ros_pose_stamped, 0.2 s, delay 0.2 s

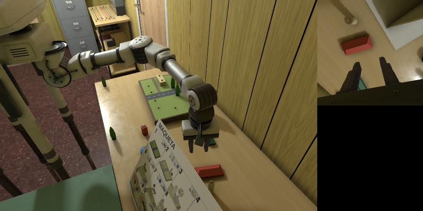R 726 -368 124, 0 1 -100, -99 13 0, 40. Base. Camera 557 -801 686, 8 78 -62, 98 -16 -8
pose: {position: {x: 0.7257, y: -0.3681, z: 0.1236}, orientation: {x: -0.660, y: 0.751, z: 0.003, w: 0.005}}
gripper: {position: 0.0403}
base: {forward: 0.0000, left: 0.0000, turn_left: 0.000}

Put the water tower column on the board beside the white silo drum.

pose: {position: {x: 0.7393, y: -0.4612, z: 0.1070}, orientation: {x: -0.651, y: 0.759, z: 0.000, w: 0.002}}
base: {forward: -0.0002, left: -0.0001, turn_left: 0.000}
